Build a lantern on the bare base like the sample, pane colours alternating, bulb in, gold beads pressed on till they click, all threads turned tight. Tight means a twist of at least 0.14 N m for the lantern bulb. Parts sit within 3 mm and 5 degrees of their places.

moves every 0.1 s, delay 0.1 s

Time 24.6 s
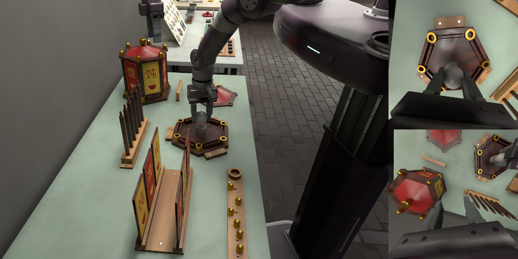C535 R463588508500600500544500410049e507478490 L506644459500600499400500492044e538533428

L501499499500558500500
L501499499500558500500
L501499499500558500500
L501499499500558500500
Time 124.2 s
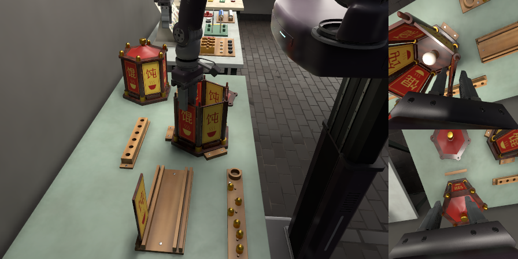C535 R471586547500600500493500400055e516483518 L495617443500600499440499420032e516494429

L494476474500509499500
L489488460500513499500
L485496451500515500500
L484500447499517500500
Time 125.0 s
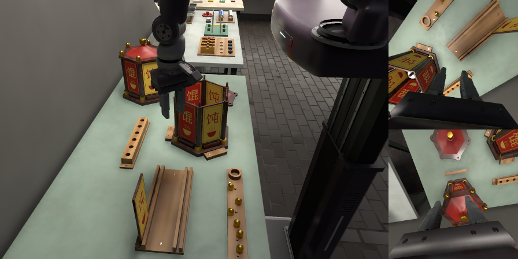C535 R471586546500600500493500400055e516483518 L486607410500600501415500448035e509484404

L485501445499518500500
L485501445499517501500
L485501445499517501500
L485501445499518501500
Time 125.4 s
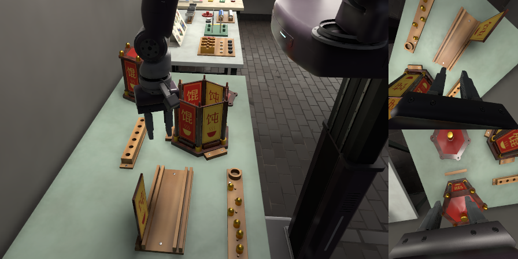C535 R471586546500600500493500400055e516483518 L480608387500600501404500472035e506485387

L485502445499518500500
L486507450499516500500
L489518458499514500500
L492530471499510501500
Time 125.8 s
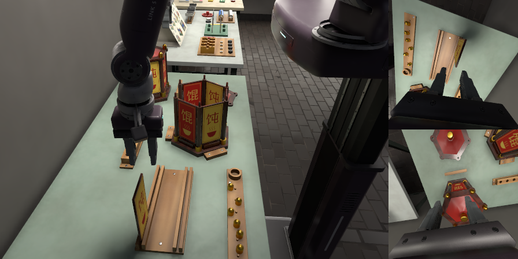C535 R471586546500600500493500400055e516483518 L474609365500600501400500498035e505490371

L497539485
L499538495
L501531499
L501520501
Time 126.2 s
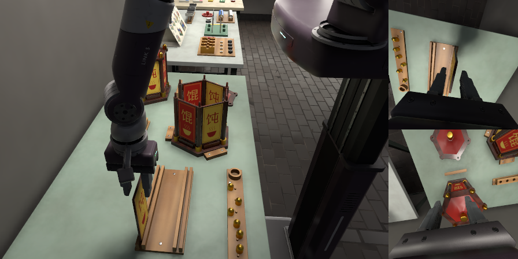C535 R471586546500600500493500400055e516483518 L472624357500600501400500506035e502504366

hold
hold
hold
hold
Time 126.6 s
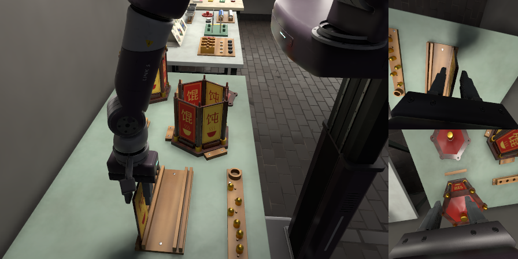C535 R471586546500600500493500400055e516483518 L472630357500600500400500506035e501509366

L502500498500500500493
L503500498500500500473
hold
hold
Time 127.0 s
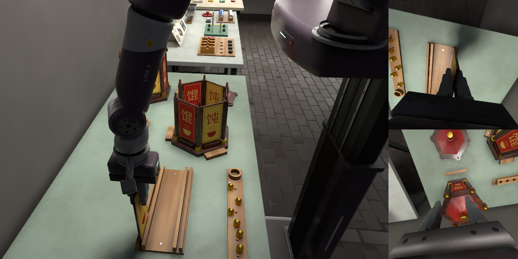C535 R471586546500600500493500400055e516483518 L472630357500600500400500506009e501509365

hold
L501498499500500500497
L501491499
L501484500
L501479500
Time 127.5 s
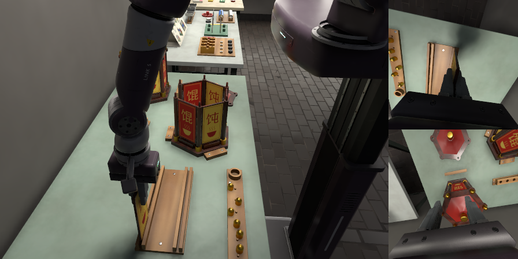C535 R471586546500600500493500400055e516483518 L472628356500600500400500506008e501508365

L502477502500499500500
L502480508500493500500
L501486517501487500500
L501493529501478500500
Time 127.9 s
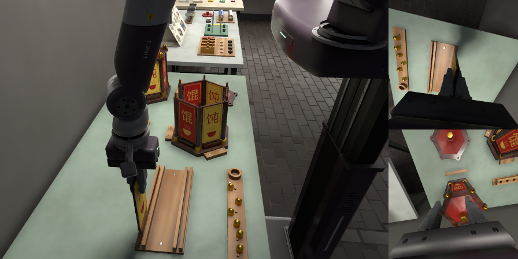C535 R471586546500600500493500400055e516483518 L473620358500600500400500502008e503499367

L501498539500470499500
L501500544500466499500
L501500545501465500500
L502500545501465500500
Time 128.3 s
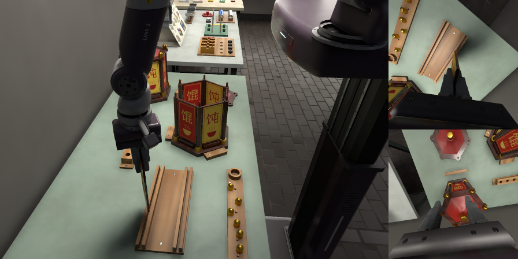C535 R471586546500600500493500400055e516483518 L472618374500600500408500462008e501497378

L502500544501464500500
L502500544501464500500
L502500545501465500500
L502501545501465500500
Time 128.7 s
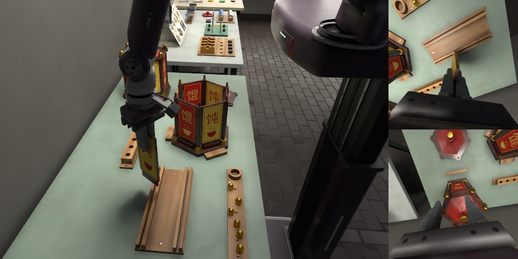C535 R471586546500600500493500400055e516483518 L472618393500600500440500420008e501497392

L501501544501465500500
L501500544501465500500
L502500544501465500500
L502500544501465500500
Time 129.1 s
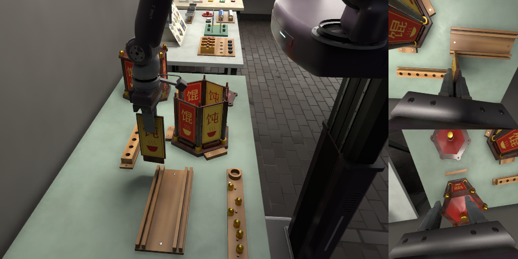C535 R471586547500600500493500400055e516483518 L471619412500600499488499401008e502499405

L503500543501465500500
L504500543501464500500
L504500542501464500500
L506500540501465500500
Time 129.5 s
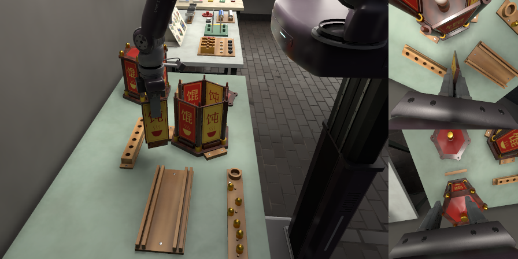C535 R471586547500600500493500400055e516483518 L471619432500600499541499409008e505502418

L507500539501465500500
L510500537501465500500
L514500534501465501500
L519501529501466500500
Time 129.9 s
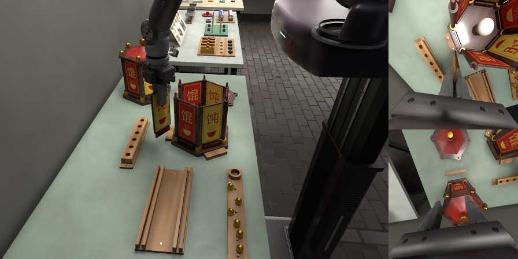C535 R471586547500600500493500400055e516483518 L474620449500600499581499442008e509506428

L521502524501468500500
L519503516501475500500
L515502509501484500500
L508501503501492500500
